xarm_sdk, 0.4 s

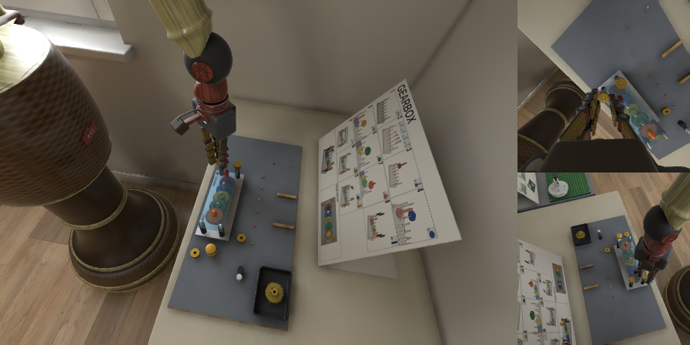R 556 -31 95, 0 0 -100, 73 -69 0, 21. Base. Camera 661 -418 606, 0 57 -82, 99 9 6
arm.set_servo_cartesian([556.4, -31.3, 95.0, 180.0, 0.2, 46.7])
arm.set_gripper_position(133)
base.move(0.0, 0.0, 0.0)

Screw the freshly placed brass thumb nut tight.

arm.set_servo_cartesian([559.1, -28.5, 94.9, 179.7, 0.3, -8.9])
arm.set_gripper_position(71)
base.move(-0.1, 0.0, 0.0)
